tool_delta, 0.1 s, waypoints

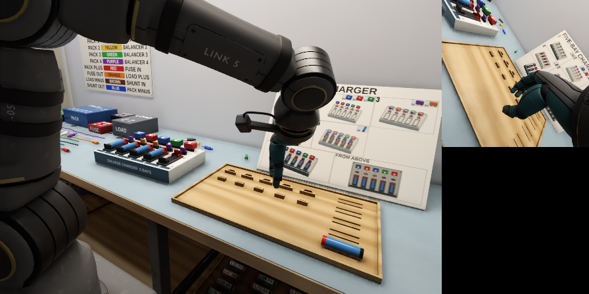R 111 203 425, -1 100 0, 16 0 99, 30, tips 13 18 104, 18 60 105, 3 61 105. Base. Camera 1130, 1 32 95, 100 -3 0

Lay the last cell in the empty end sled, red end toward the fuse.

R434464510500500522499t500500500i500499500m500499500 B501501501
